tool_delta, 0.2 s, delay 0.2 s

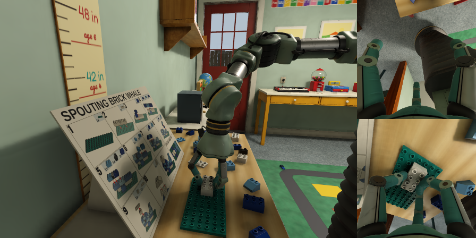R 90 308 453, -6 100 -2, 98 5 -21, 21, tips 0 -29 146, 6 12 141, -6 12 140. L 330 8 241, 0 100 0, -11 0 99, 142, tips 0 82 147, 71 -41 147, -71 -41 147. Base. Camera 334, 0 27 96, 100 0 0

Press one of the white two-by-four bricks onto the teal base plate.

R501501501499500500486t500503499i499498499m501498499 L502500500500500500500 B500500500
